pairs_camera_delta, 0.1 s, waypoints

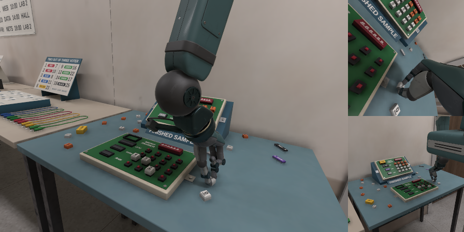R 90 144 410, 10 98 16, 65 -18 74, 5, tips 15 32 124, 15 61 126, 6 43 72. Base. Camera 272, 5 -96 -29

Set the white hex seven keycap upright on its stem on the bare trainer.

position x=-11 y=-26 z=-7 grip=-3 thumb thumb_x=+0 thumb_y=+2 thumb_z=-1 index index_x=+0 index_y=-2 index_z=-1 middle middle_x=+0 middle_y=+0 middle_z=+0 | base forward=+0 left=+0 turn_left=+0.1
